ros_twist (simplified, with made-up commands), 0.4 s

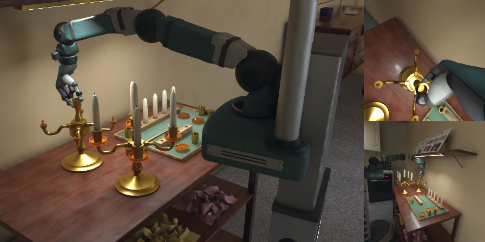R 708 -39 1009, -60 5 -80, 80 -6 -60, 22, tips 14 22 124, 15 72 125, 7 45 63. Base. Camera -178 981 1503, 38 -83 -40, -90 -43 2

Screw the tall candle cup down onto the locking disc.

twist: {linear: {x: -0.002, y: -0.004, z: -0.001}, angular: {x: 0.00, y: -0.01, z: -1.98}}
gripper: {position: 0.007}
thumb: {thumb_x: 0.000, thumb_y: 0.000, thumb_z: 0.000}
index: {index_x: 0.000, index_y: 0.000, index_z: 0.000}
middle: {middle_x: 0.000, middle_y: 0.000, middle_z: 0.000}
cmd_vel: {linear: {x: 0.000, y: 0.000}, angular: {z: 0.000}}
